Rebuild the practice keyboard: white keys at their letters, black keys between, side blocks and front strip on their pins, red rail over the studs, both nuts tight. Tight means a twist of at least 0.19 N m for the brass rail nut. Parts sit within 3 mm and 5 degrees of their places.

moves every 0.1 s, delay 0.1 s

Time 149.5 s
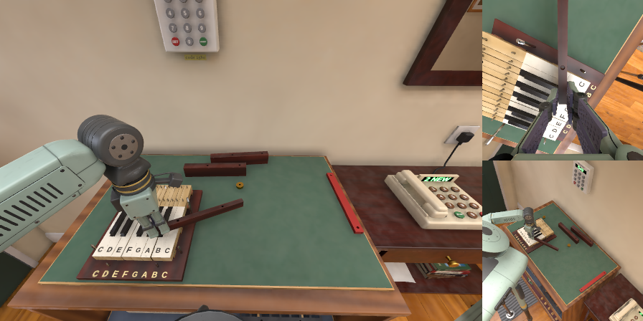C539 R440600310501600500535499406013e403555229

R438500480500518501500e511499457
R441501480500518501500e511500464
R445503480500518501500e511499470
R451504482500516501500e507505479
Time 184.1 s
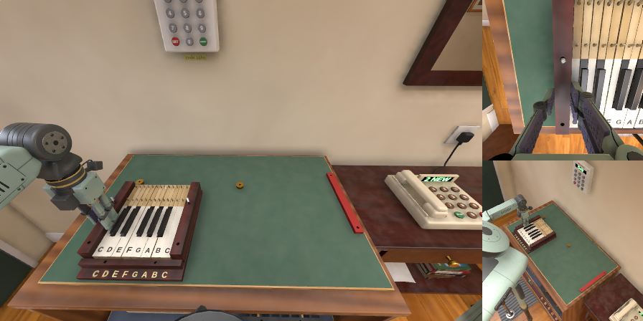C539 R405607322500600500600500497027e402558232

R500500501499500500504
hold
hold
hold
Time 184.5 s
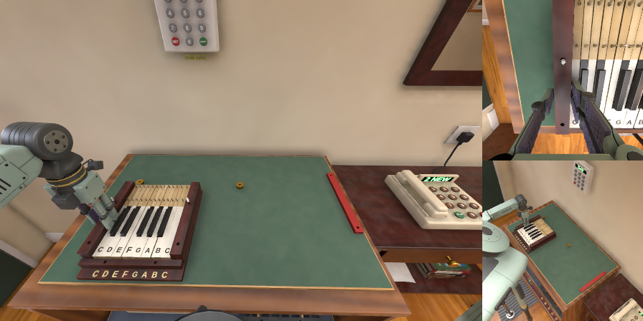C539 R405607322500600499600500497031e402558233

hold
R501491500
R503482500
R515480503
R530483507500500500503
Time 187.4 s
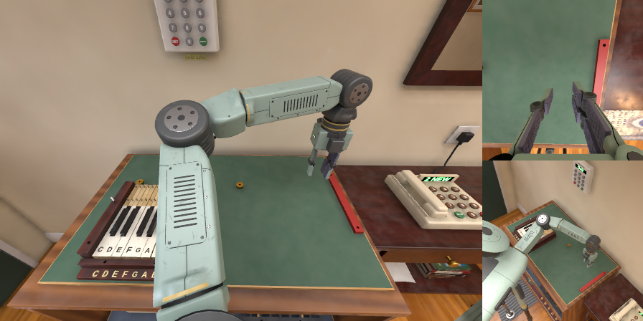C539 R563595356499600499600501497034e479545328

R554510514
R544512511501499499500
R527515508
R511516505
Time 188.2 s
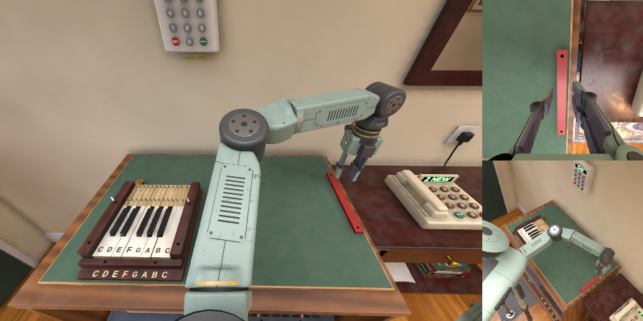C539 R583603360500600500600500498034e499550330

hold
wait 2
R499510501500501500500
R499522502
R499531502
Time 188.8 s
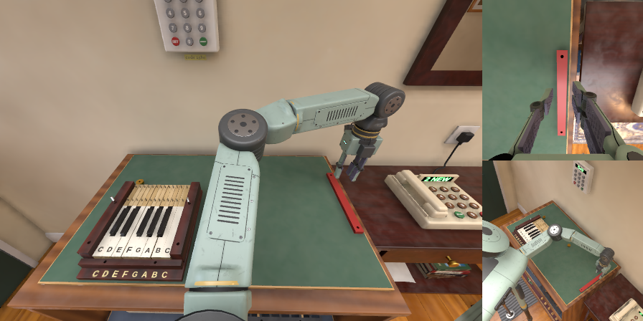C539 R583606361500600500600500497034e498552331

R500531501
R500525500
R500514500
R499506500
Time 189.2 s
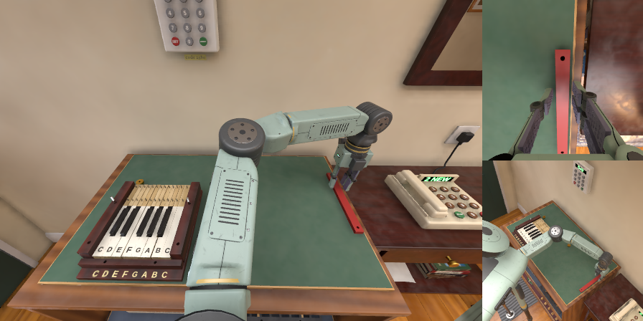C539 R583617361500600500600500497034e497557332

R500502500
hold
R500500500500500500466
hold
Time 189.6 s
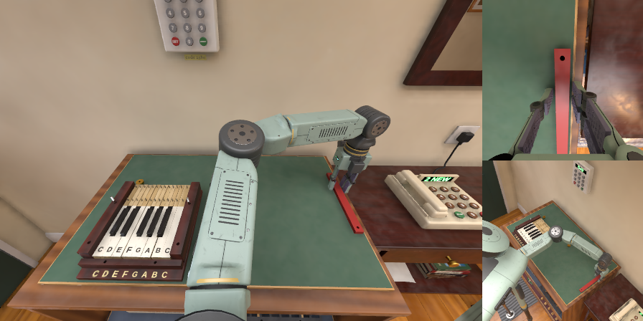C539 R583618361500600500600500497033e497557332

hold
hold
hold
hold
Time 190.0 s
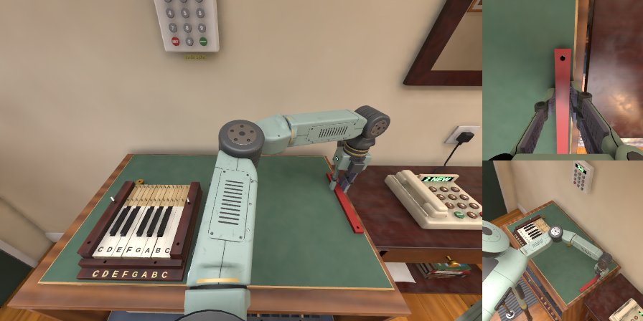C539 R583618361500600500600500497023e497557332

hold
hold
R499491500
R495483499500502500500
R481480496500506500500
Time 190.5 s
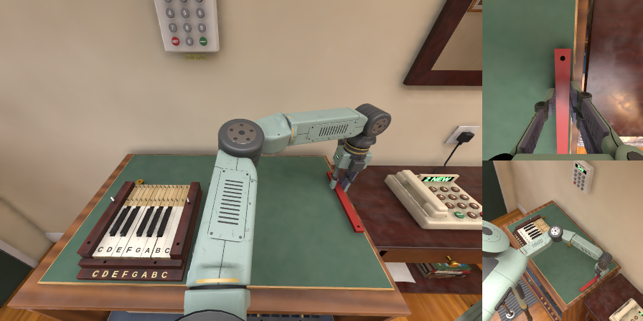C539 R582615361500600500600500496023e496556332

R465480493500511500500
R452480491500516500500
R444482490499519500500
R441484489499519500500e442497489
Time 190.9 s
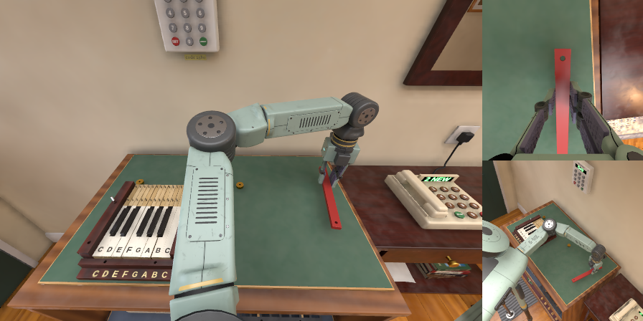C539 R563606358501600501597500474023e476551330

R441485488499519501500e445500486
R441487488499519501500
R441488489499519501500
R440488489499520501500
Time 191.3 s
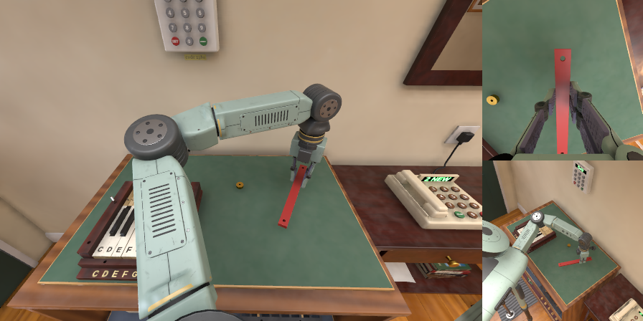C539 R537600353501600501586500448023e452551322

R440489488499520501500
R439490488499520501500
R440490489499519501500
R440491489499519501500e460498461
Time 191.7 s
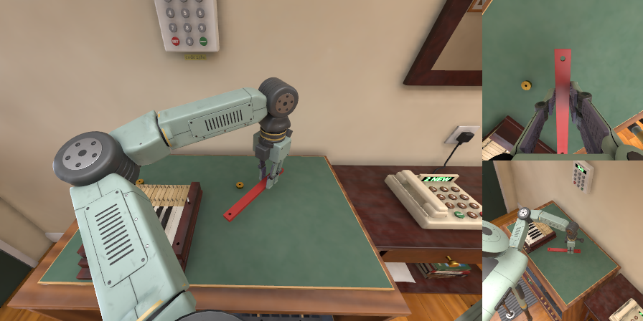C539 R511596348501600501567500425023e431553309

R440492488499520501500e463495457
R440492488499520501500e466492453
R439492489499520500500e469497452
R439493489499520500500e474495450
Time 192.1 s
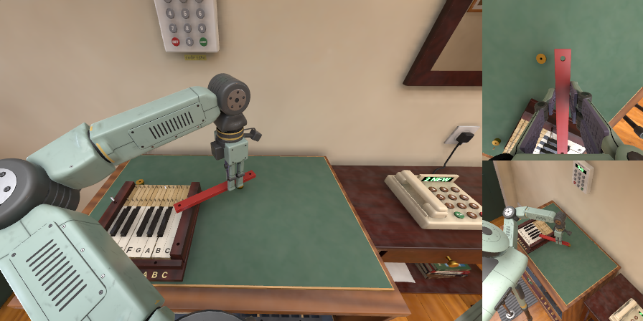C539 R485593343501600500542500409023e415552289

R439494488499520501500e477498451
R441495488500519501500e483496453
R440497489500519501500e485500455
R445501490500518501500e490498459
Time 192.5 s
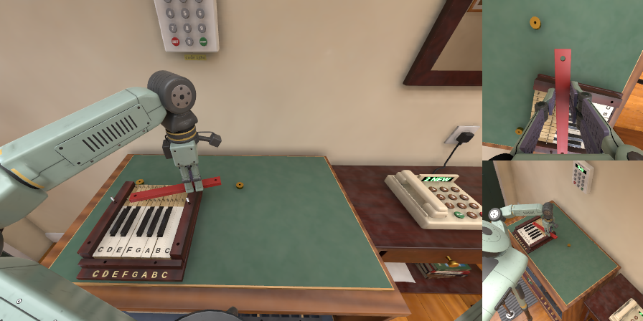C539 R458590339500600500513500401023e406551267

R454504491499515500500e493501468
R471507494499510501500e495505482
R485510498500505501500
R495508500
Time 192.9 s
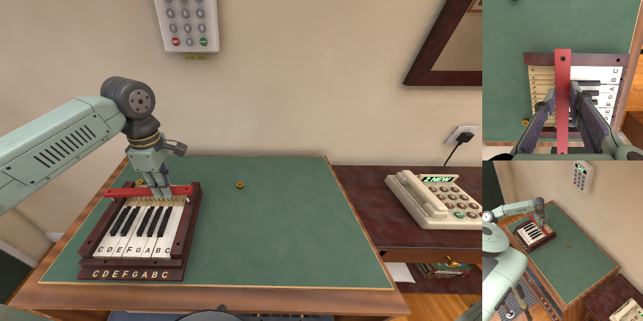C539 R444593336500600500497500400023e404553258

R499504500
hold
hold
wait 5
R502501499500500501500
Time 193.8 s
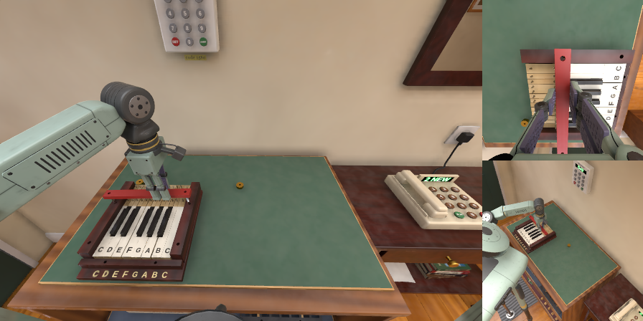C539 R444594336500600500497500400023e404554258

R503503498500500503500
R502504499
R500505499
R500506500
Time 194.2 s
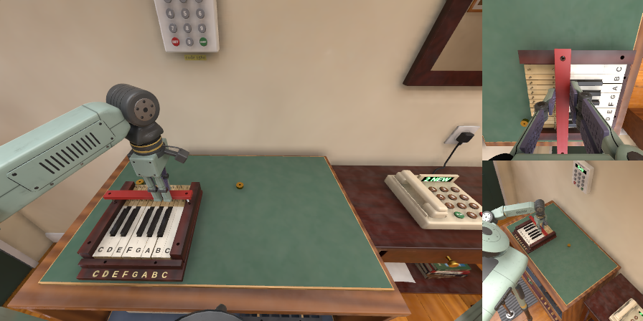C539 R445596336497600500497500400023e404553258

R500507500
R500505500
R500503500
hold
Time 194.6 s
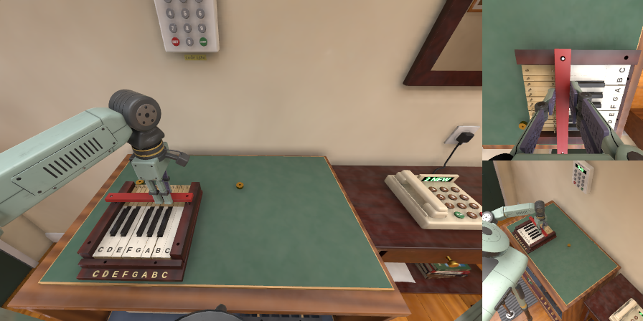C539 R445598335497600500497500400023e403554258

hold
hold
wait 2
R500507500
R500513500
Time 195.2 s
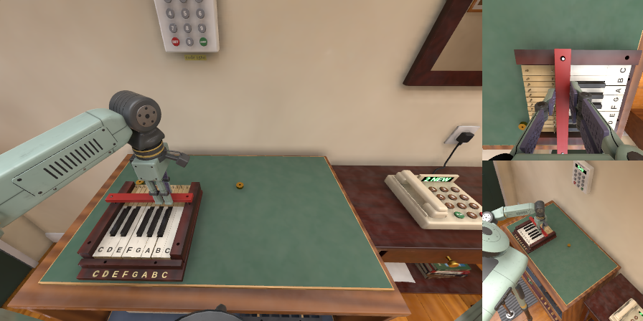C539 R445600336497600500497500400023e403555258

R500511500
R500505500
R500503500
R500503500
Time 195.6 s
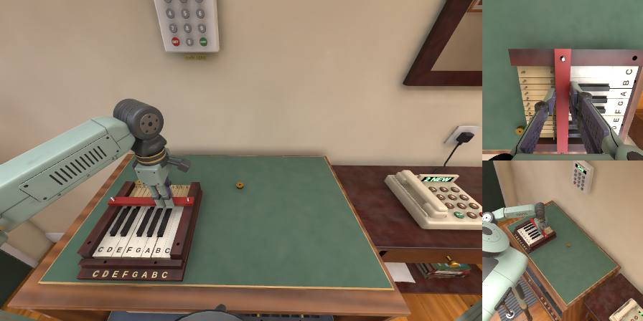C539 R445603336497600500497500400023e403556258

hold
hold
R500501500
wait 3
R500501500499500499514
R500501500499500499507
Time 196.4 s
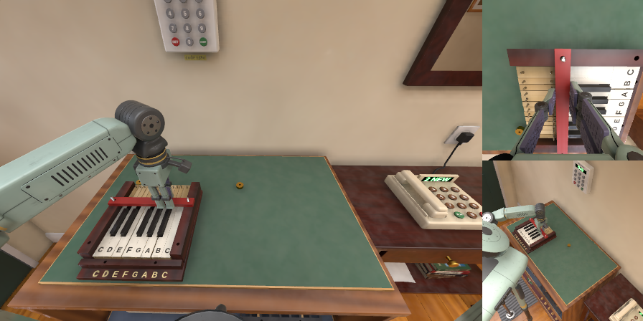C539 R445603336497600500497500400023e403556258

hold
hold
hold
hold
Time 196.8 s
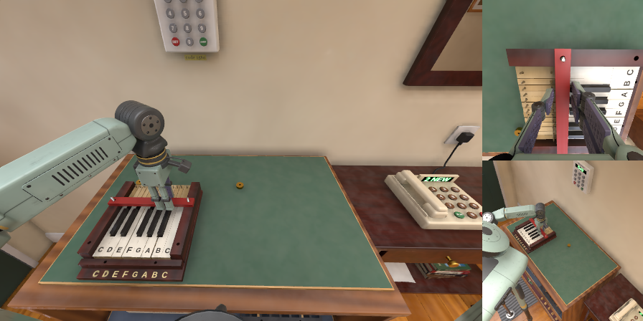C539 R445604335497600499497499400030e403557258

R500490500
R501480500501499500500
R507478504501493500500
R514483508500485500504
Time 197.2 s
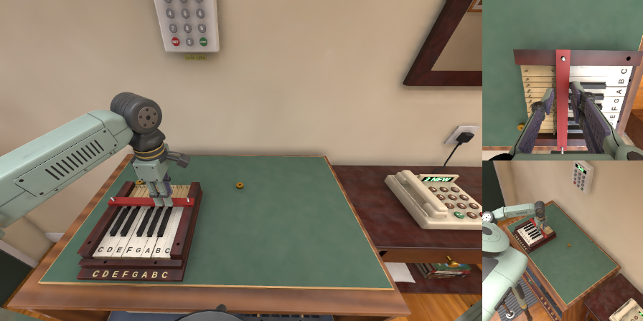C539 R446597336498600500502500400030e404553259

R524489514500474500500
R533493519501464500500
R537497521501460500500
R538499522501459499500e515490534
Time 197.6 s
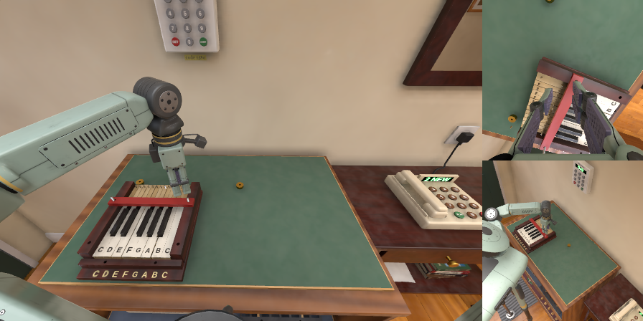C539 R457594342498600499542500409034e408546266

R537501521501459499500e514497534
R537502521502459499500e514503535
R538503521502459499500e515506536
R538505521501458499500e517507536
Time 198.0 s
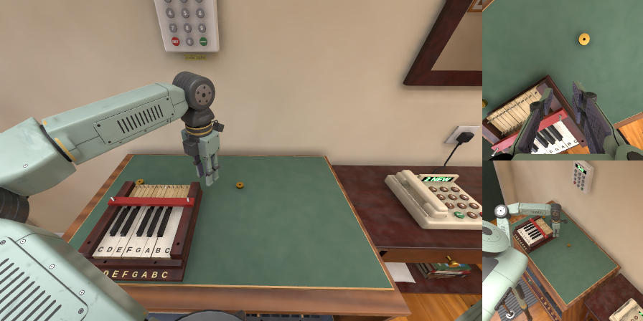C539 R476594353499600500590501457034e417544286

R537507521500458499500e521500533
R536507521500460499500e521505533
R534509519501463500500e520506530
R528513516501469500500e518501522
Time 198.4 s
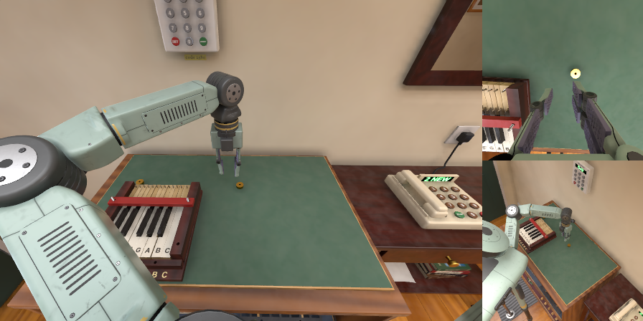C539 R490597360500600499600500509034e424545297

R518514510501480500500e512500513
R508514504501491500500
R502509501
R500503500
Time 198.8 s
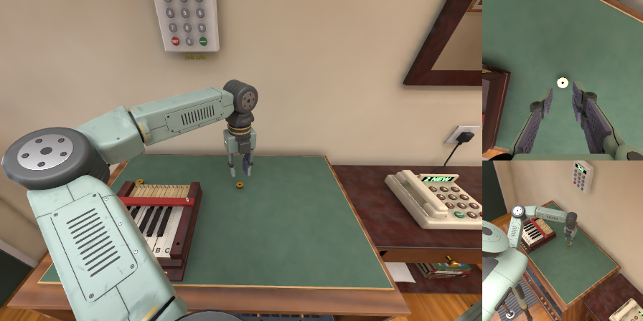C539 R497603364500600500594500535034e430546304

hold
hold
hold
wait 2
R500511500
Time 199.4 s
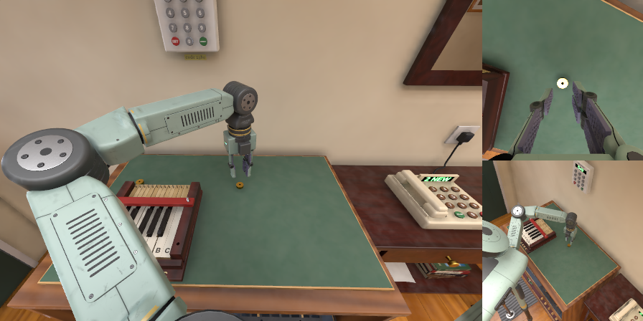C539 R497603364500600500594500535034e429546304

R499522500
R499530500
R500531500
R500524500
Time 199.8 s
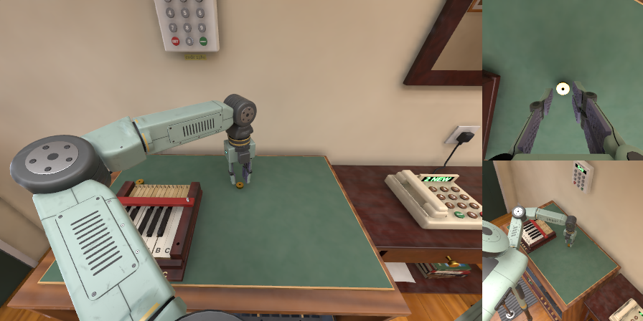C539 R497614364500600500594500535034e428551305

R500515500
R500507500
hold
hold
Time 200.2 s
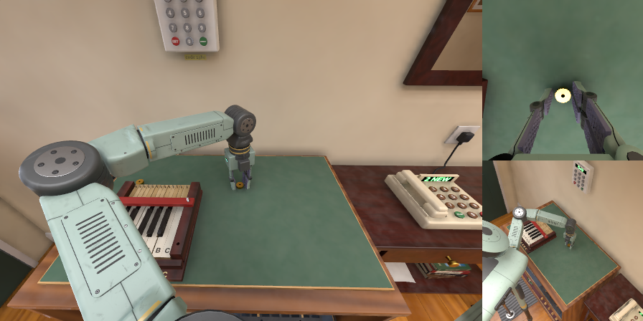C539 R497619364500600500594500535034e428553306

R500499500500500500466
hold
R500500500
hold
hold
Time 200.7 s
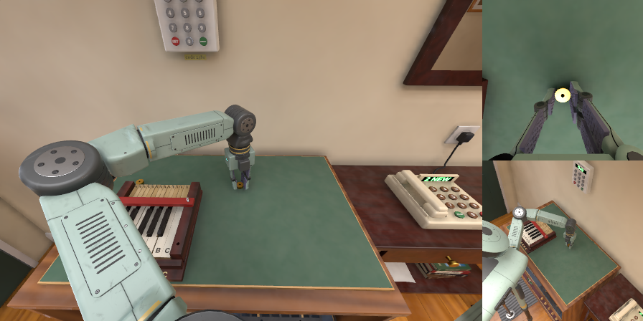C539 R497618364500600500594500535024e428552306

hold
hold
hold
R500492500500499500500
R497484498500496500500
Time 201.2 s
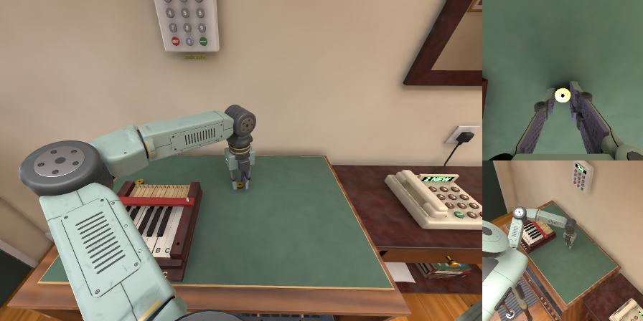C539 R497618364500600500594500535024e428552305

R489479491500486500500
R481478484499475500500e486488479
R475477480500466500500e481496475
R473478478499462500500e480496471
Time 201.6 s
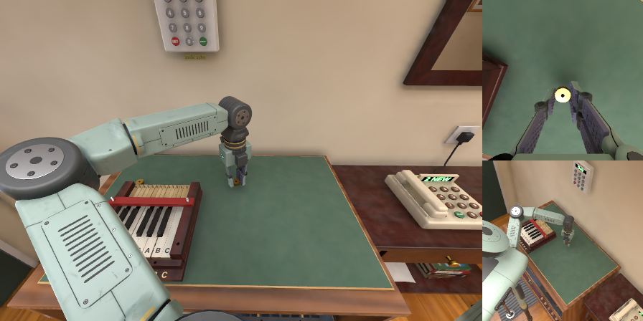C539 R492610361500600500584500553024e425548300

R471480477499460500500e480499470
R470480476499459500500e481498468
R470482477499460500500e485490465
R471483477499461500500e488488464
